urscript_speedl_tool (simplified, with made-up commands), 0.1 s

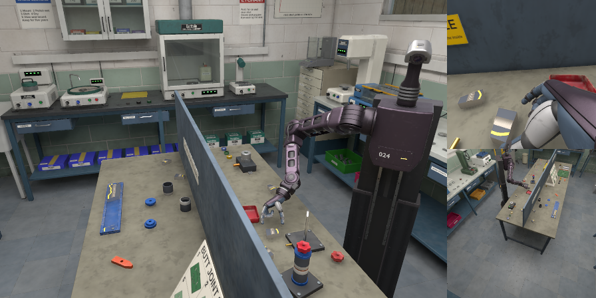R 191 770 1026, -1 70 -72, -100 0 2, 46, tips 13 -1 105, 13 79 105, 5 37 62, -9 34 55, -18 33 50. Base. Camera 812, 0 40 92, 100 1 0

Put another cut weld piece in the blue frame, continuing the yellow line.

speedl(in_tool([0.006, -0.002, 0.077, 0.00, 0.00, 0.00]), a=5)
rq_move(109)
set_thumb([0.000, 0.000, 0.000])
set_index([0.000, 0.000, 0.000])
set_middle([0.000, 0.000, 0.000])
set_ring([0.000, 0.000, 0.000])
set_little([0.000, 0.000, 0.000])
set_base([0.000, 0.000, 0.00])
